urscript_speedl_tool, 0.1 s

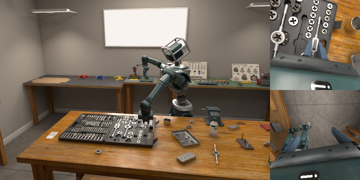R 112 516 2237, 0 100 -1, -7 1 100, 110. L 81 676 1361, 5 85 52, 99 1 -12, 20. Base. Camera 756, 0 29 96, 100 1 0

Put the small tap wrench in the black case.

speedl(in_tool([0.000, 0.000, 0.000, 0.00, 0.00, 0.00]), a=5) # right
rq_move(0) # right
speedl(in_tool([-0.021, 0.002, 0.028, -0.04, 0.01, 0.02]), a=5) # left
rq_move(255) # left
set_base([0.000, 0.000, 0.00])
